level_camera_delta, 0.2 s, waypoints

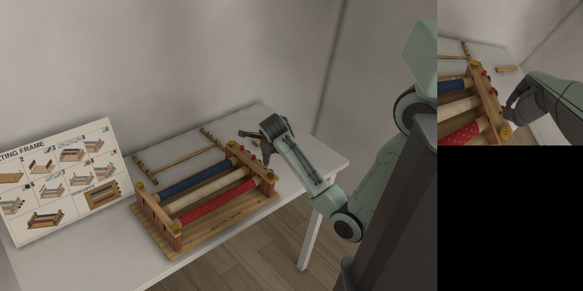R 210 896 1032, 0 100 0, 32 0 95, 1, tips 20 43 149, 21 71 150, 8 54 76, -13 52 67. Base. Camera 1871, 2 63 78, 100 -4 0

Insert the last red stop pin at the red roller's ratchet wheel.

R498505498501501501499t503515495i503485495m500500500r500500500
